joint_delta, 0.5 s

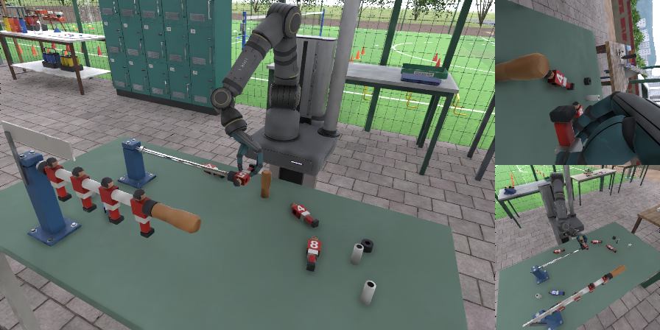R joints -15 13 -30 127 -115 -58 8, 424 44 129, 49 9 -87, -23 97 -4, 18, tips 13 22 104, 17 52 105, 3 53 106. Torso joints 540. Base. Camera 1080 378 560, -78 -40 -48, -47 88 3

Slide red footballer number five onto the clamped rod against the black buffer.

R517509490490491481489485t500513497i500495499m500494498 B500500500
